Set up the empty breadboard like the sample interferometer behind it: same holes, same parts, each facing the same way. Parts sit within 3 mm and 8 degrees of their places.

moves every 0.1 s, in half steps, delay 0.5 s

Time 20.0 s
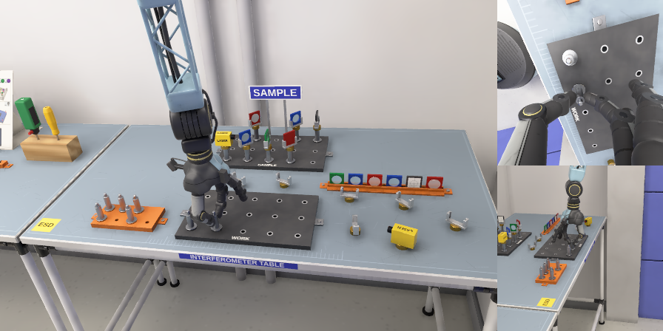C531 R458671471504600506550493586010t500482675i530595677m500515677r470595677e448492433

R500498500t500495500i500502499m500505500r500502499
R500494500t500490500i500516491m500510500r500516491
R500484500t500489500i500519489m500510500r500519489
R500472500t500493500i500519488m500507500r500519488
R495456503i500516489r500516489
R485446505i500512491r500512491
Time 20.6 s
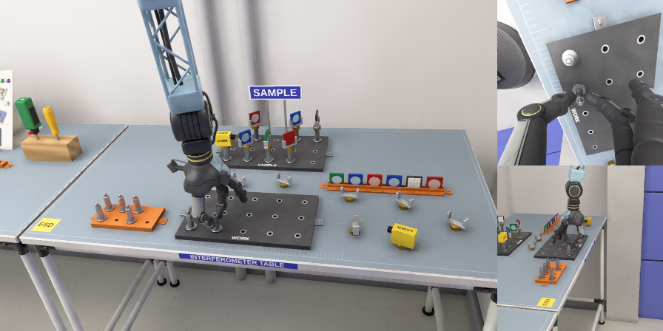C531 R458672471504600506550493586014t500480675i530595677m500517678r470595677e448493433

R468444515i500508493r500508493
R449454521e471458506
R429468531i500503497r500503497e453470520
R416480537i500503497r500503497
R405490544i500503497r500503497
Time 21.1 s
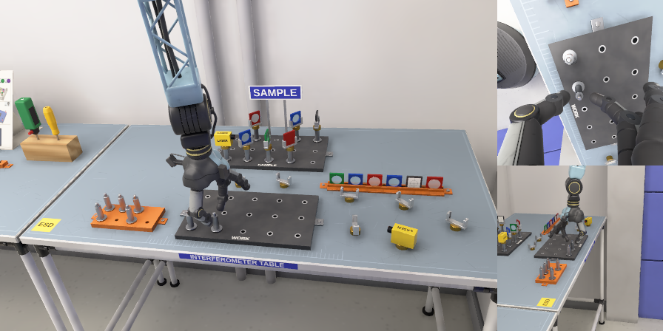C531 R458666471504600506550493586035t500470676i530619662m500528678r470619662e446485432

R399498544i500503497r500503497
R399500544i500503497r500503497
R399502544i500503497r500503497
R398500545i500506495
R398502545r500503497
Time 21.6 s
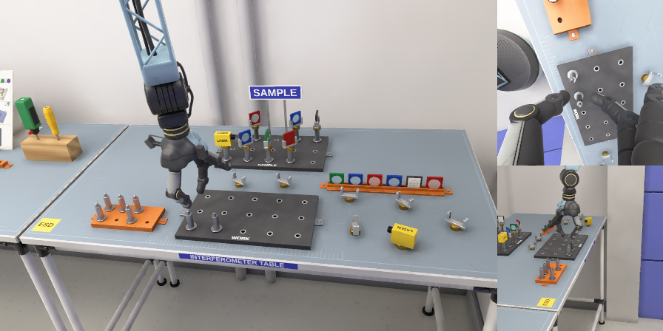C531 R445657477504600506550493586035t500470676i530620661m500528678r470620661e437478436

R401500545r500504497
R403500542
R412502539
R424506534r500505496e455514514
R442510526r500505496e468518512
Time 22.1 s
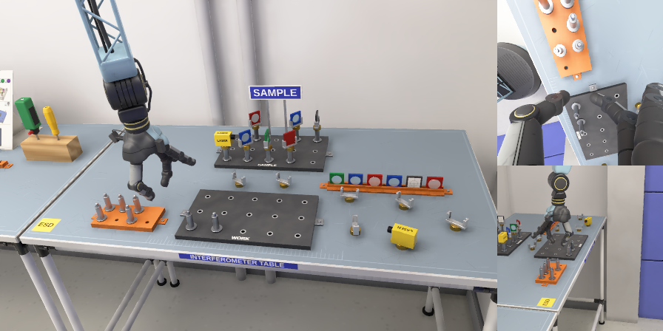C531 R416657489504600506550493586035t500470676i530619662m500528678r470617664e412479447

R460514518r500504496e475518510
R478518510e482520508
R492516503r500503497e493516505
R499508501r500503497e499506501
Re500500500
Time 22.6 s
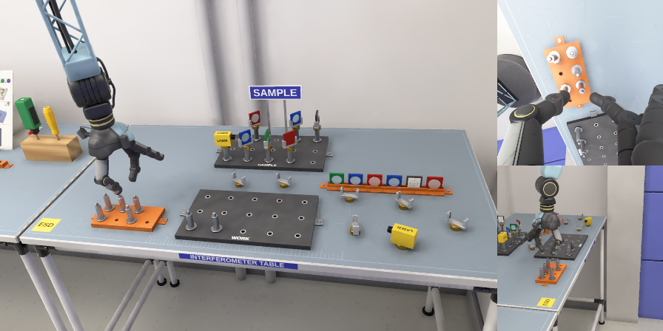C531 R396657498504600506550493586035t500470676i530624657m500528678r470620661e399481450

hold
hold
R503516500t500503500m500498500
R503534500500498500500t500504500m500496500
R501546499t500504500
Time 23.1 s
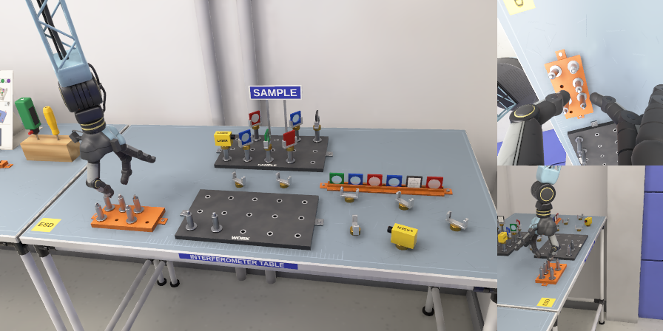C531 R390661501504600506550493586035t500470676i530624657m500528678r470621660e395485452

R500542500t500504500m500496500
R500532500t500504500m500496500
R501520499t500504500m500496500
R501512499t500504500m500496500
Rt500504500m500496500
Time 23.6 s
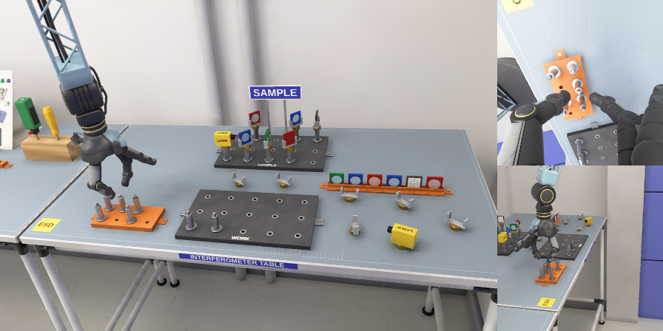C531 R390664501504600506550493587032t500471676i530624657m500526678r470621661e395488453

R500504500t500504500m500496500
Rt500504500m500496500
R500502500t500499500m500496500
R500502500m500496500
R500500500t500502499m500497499
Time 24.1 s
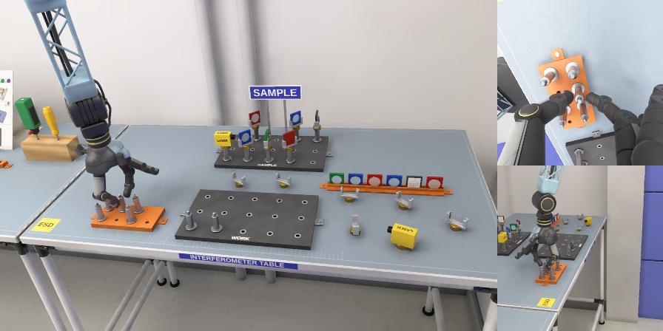C531 R391671501504600506549493587021t500477675i530624657m500521678r470620661e395495454

R500496500t500508498i500497502m500490496r500501499
R500484500t500513496i500493506m500484493r500497502
R500470500t500514495i500492507m500482492r500494505
R501448499500502500500i500492506m500481492r500493505
R504432498i500492506r500495503
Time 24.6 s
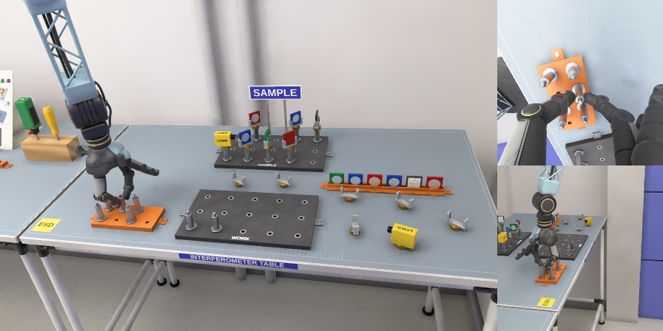C531 R391672501504600506549493587014t500479676i530624657m500516678r470620661e394495454

R514422502500504500500i500492506r500496503
R528426501499506501500i500492505r500493504
R544436502499508501500i500492505r500493504
R560450502499508501500i500496502r500496502
R571466505500508500500i500495503r500495502
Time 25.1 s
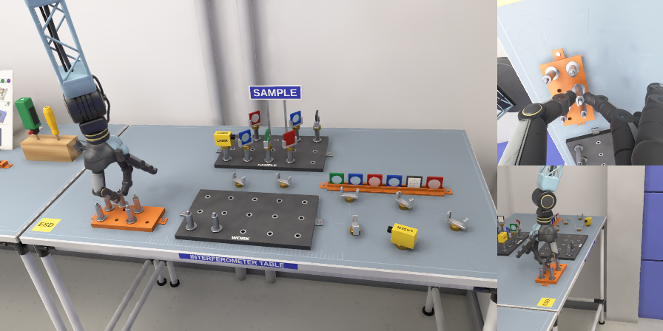C531 R391667501504600506549493587010t500481675i530617664m500515677r470613667e395490453

R584478505500508500500i500495503r500495503
R596494503500508500500e580506480
R606506504500508500500r500494503e585518480
R612518504499510501500r500497501
R611524505500510500500
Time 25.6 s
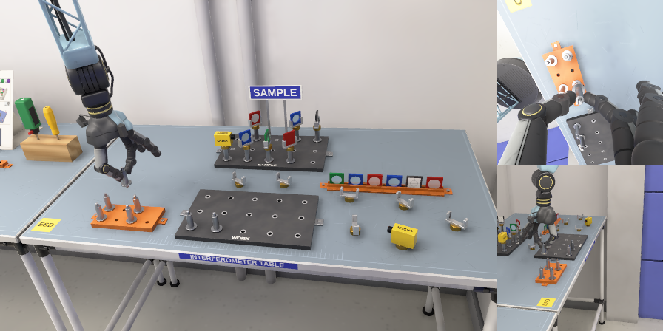C531 R399650501504600506554493584010t500481675i530605671m500515677r470604672e402476448

R612528506500510500500i500499500r500498500
R612532504500510500500
R612532504500510500500
R609530504501510499500i500497501
R598528504501508499500
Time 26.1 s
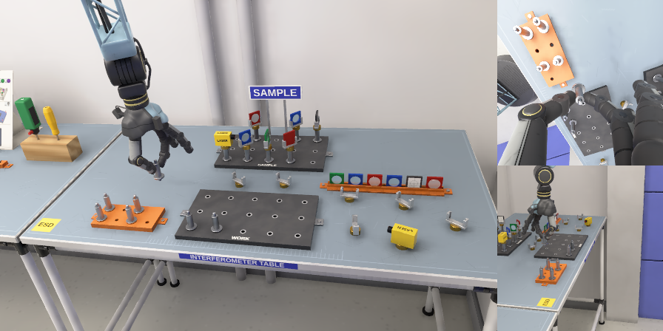C531 R423649502504600505560493580010t500481675i530601674m500515677r470597676e421478443

R585528504501506499500e551548479
R565530502501506499500i500497501
R547530502
R523524502503502500500
R507518501
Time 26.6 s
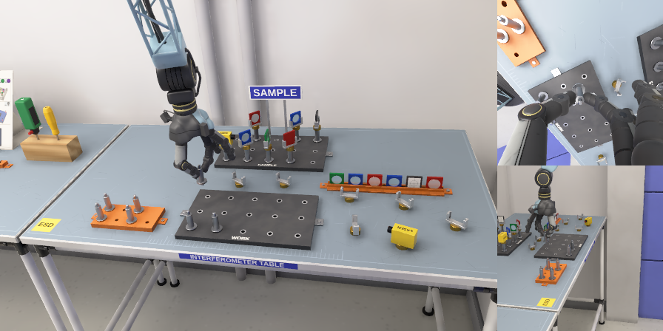C531 R451657504504600504567494574010t500481675i530599675m500515677r470595676e439490439

hold
hold
R500498500
hold
hold
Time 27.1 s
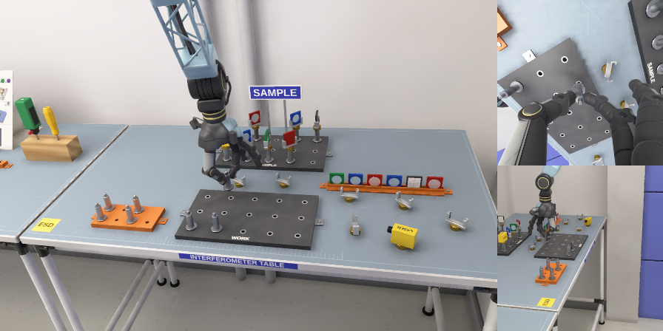C531 R467664505504600505570494571010t500481675i530595676m500515677r470595676e448501435

R501508501497500500500
R500516503
R499522501
R500518500499500501500
R501516499
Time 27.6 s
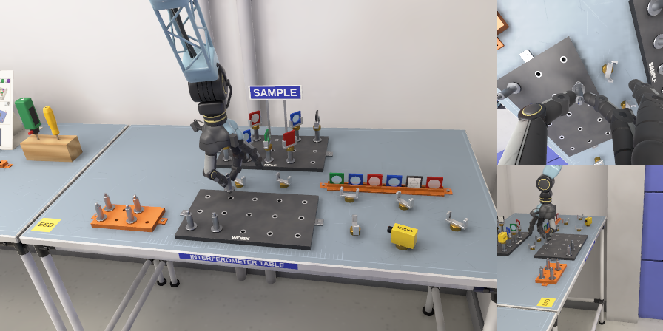C531 R467665505505600505570493571010t500481675i530594676m500515677r470595676e448502435

R500512500
R500508500
R500506500
hold
hold
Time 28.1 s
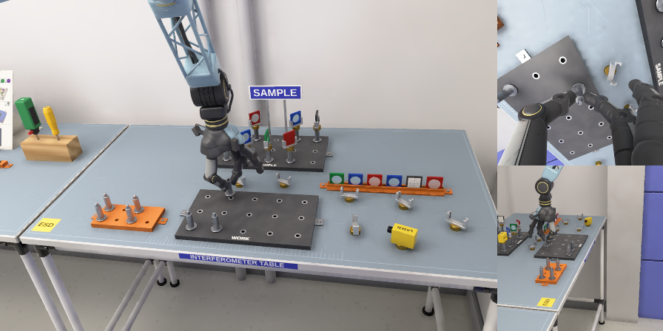C531 R467669505504600503570495571010t500481675i530594676m500515677r470595676e447506436

hold
hold
R499502499t500506498m500490497
R500504500500502500500t500501500m500499500
R500506500t500499500m500501500
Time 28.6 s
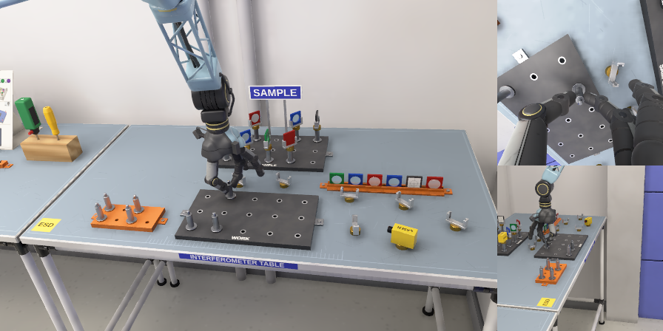C531 R467671505504600503570495571010t500481675i530594676m500515677r470595676e448509436

R500504500
Rt500499499m500500499
Rt500499500i500502499m500501500r500502499
R500498500t500495500i500504498m500506500r500504498
R500494500t500490500i500515492m500511500r500516491
R500482500t500489500i500520488m500511500r500520489
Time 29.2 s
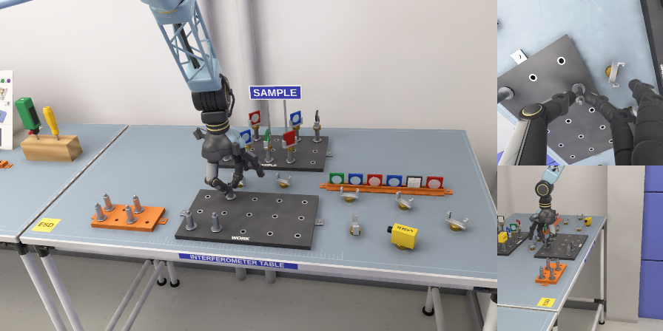C531 R467672505504600503571495571013t500480676i530594676m500516678r470595676e448510436

R496470499t500493500i500520488m500507500r500517490
R484456499500502500500t500497500i500516489r500512492
R466448496500506500500i500510492r500510492
R436456494500508500500i500506495r500509493
R409470491500510500500
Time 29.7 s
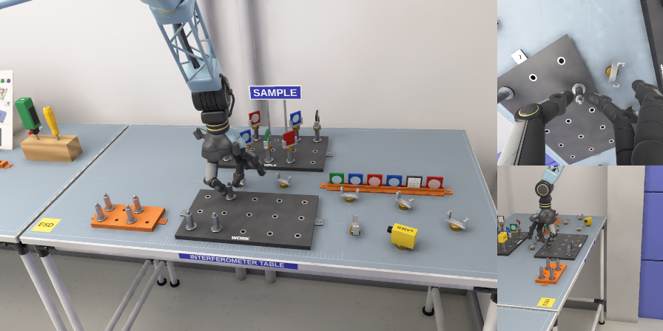C531 R467672505504600503571495571026t500474676i530603672m500523678r470603672e447509436

R389484489499512499500i500502498e428454532
R382488491499512499500i500501499e420458533
R379492488500512500500e410464535
R379492488500514500500e404466532
R380492487500514500500e401470530
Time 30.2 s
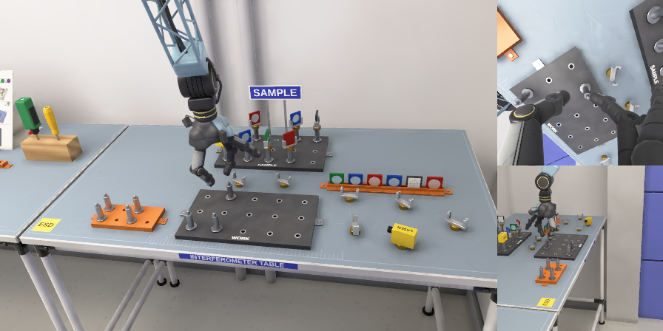C531 R455661504504600504574494567035t500469676i530624658m500528678r470624657e440495439

R382490488500512500500e401474527
R392494489499510499500e406478521
R405496490499510499500e417486517
R424504491500508500500e434496514
R443510495500506500500
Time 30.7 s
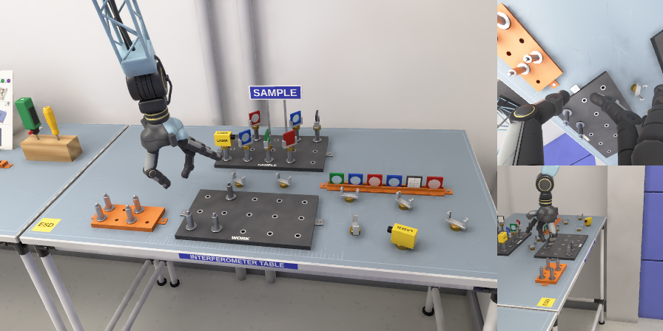C531 R428659501505600504581493558035t500469676i530625657m500528678r470625657e422487446

R469516496
R486516498
R497510500
hold
R500500500
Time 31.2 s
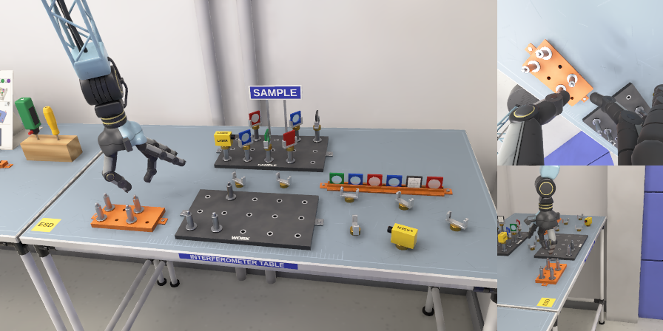C531 R405658498506600504586493551035t500469676i530625657m500528678r470625657e400482451

hold
hold
R501516501t500503500m500497500
R501532501t500504500m500496500
R501544499t500504500m500496500
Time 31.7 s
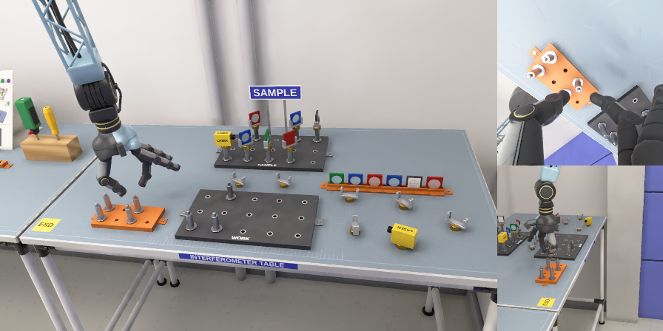C531 R401661498506600503586493551035t500469676i530625657m500528678r470625657e395484452

R501542499t500504500m500496500
R501532499t500504500m500496500
R501522499t500504500m500496500
R500512500t500504500m500496500
R500508500t500504500m500496500
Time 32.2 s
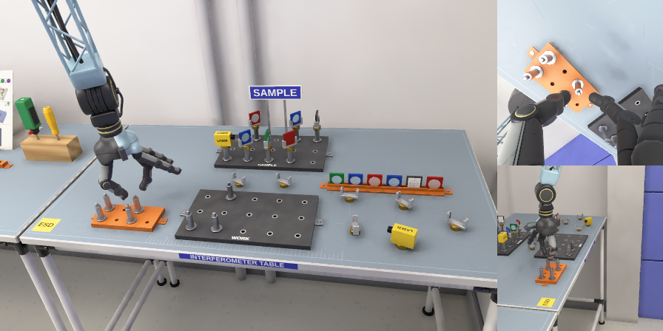C531 R402666498506600503586493551029t500472676i530625657m500525678r470625657e395489453

Rt500504500m500496500
R500502500t500504500m500496500
R500502500t500501500m500496500
Rt500498500m500496500
Rt500502499i500499501m500496498
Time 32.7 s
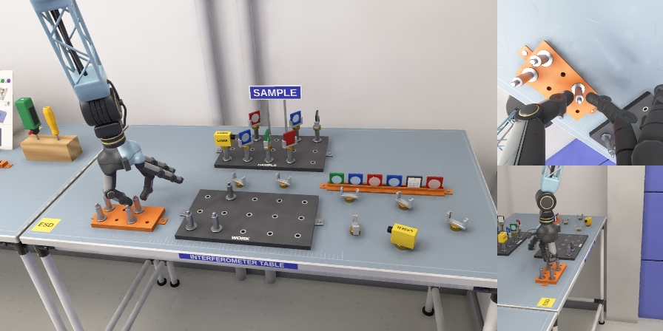C531 R402671498506600503586493551020t500477675i530625657m500520678r470625657e395494454

R500496500t500508497i500494505m500489495r500497503
R500484500t500514495i500493506m500483492r500493506
R501470499t500514495i500493506m500483492r500491508
R507454498i500492506r500492507
R515444498499500501500i500492506m500482493r500492506
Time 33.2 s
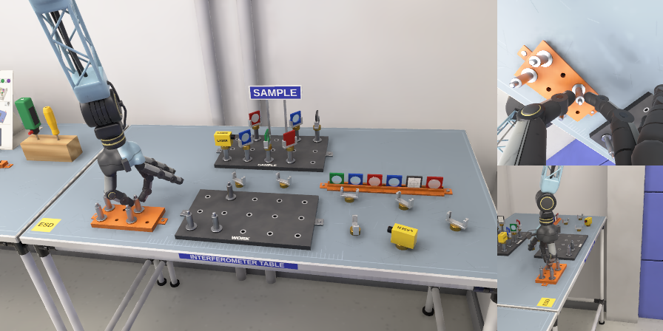C531 R402672498506600503586493551014t500479676i530625657m500516678r470625657e395495454

R543446500i500492506r500492506
R568458499i500492505r500494504
R593474498i500492505m500482492r500495504
R608482500i500492505r500497502
R616490496i500492505r500498501e598504472
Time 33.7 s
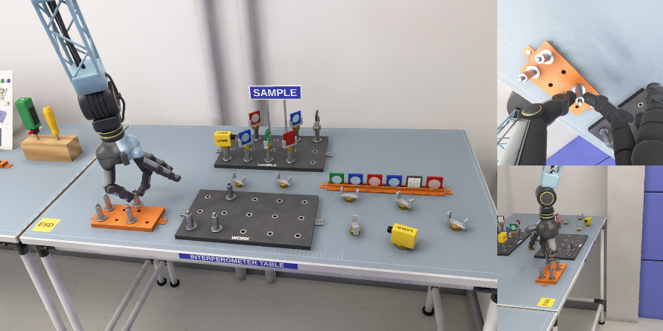C531 R402665498506600504586493551010t500481675i530616664m500515677r470616665e395490453

R616492496e595506469
R616492496e592508467
R616490499e583510467
R616490499e584512463
R615490498
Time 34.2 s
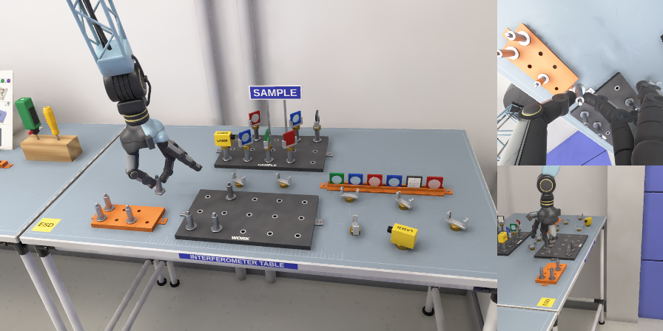C531 R423657498506600503586493551010t500481675i530604672m500515677r470607671e410483448

R616490496501502499500
R615490498
R615490498
R616492496
R615496498e569538459
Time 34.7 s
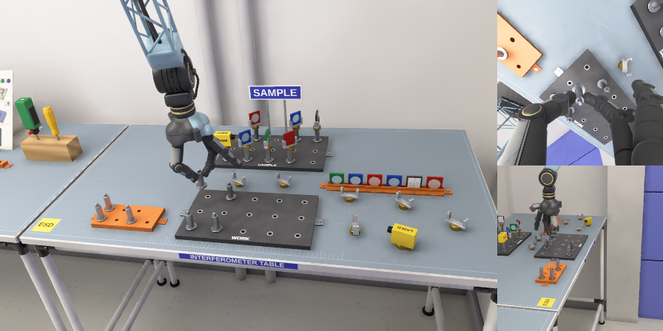C531 R452655498506600503586494551010t500481675i530599675m500515677r470601674e433485440

R609506498e564548461
R593522498e551560473
R572538497e533564484
R543548500e518560492
R521546500e509554502
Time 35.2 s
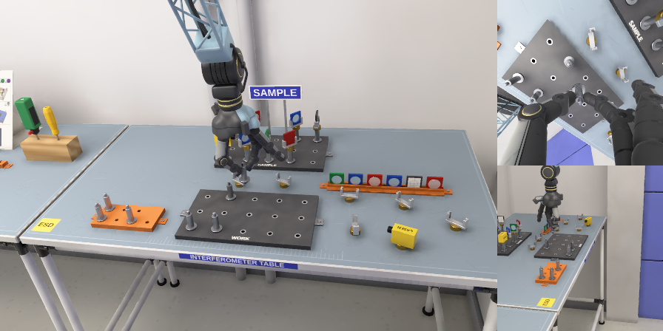C531 R481653497506600503586493550010t500481675i530599675m500515677r470601674e450491431

R506536500e502536504
R503522500e499518501
Re499506501
hold
R499498501
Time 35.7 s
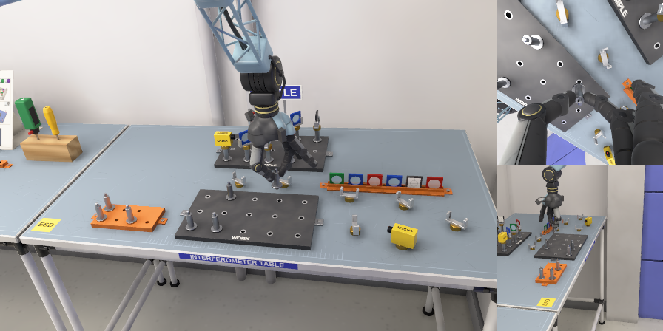C531 R500661497506600503586494550010t500481675i530599675m500515677r470601674e462505424

hold
hold
hold
R500506500
R500514500499500501500
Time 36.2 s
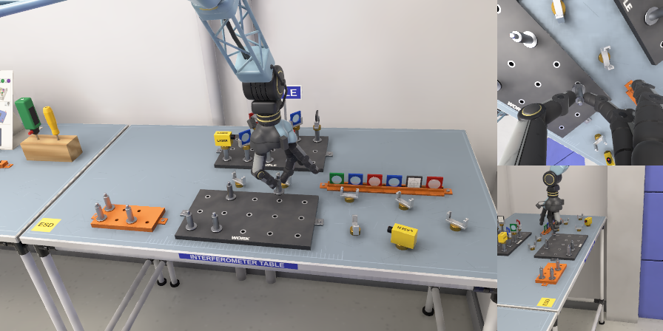C531 R501665497506600503586493550010t500481675i530599675m500515677r470601674e462510425

R500520500
R500520500
R499518499
R500512500
R499506501
R500506500
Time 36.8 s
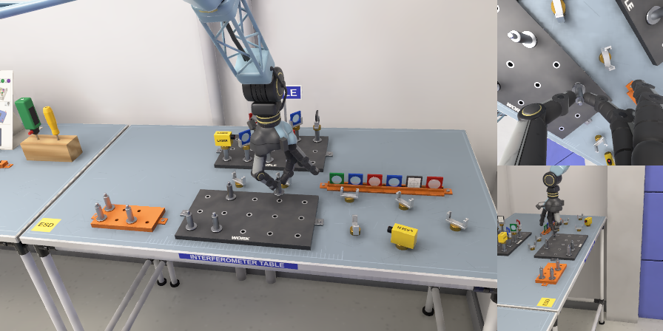C531 R501667497506600503586494550010t500481675i530599675m500515677r470601674e462513425

hold
hold
hold
R499502499t500509497m500487495r500505497
R499504499t500503499m500495498r500502499
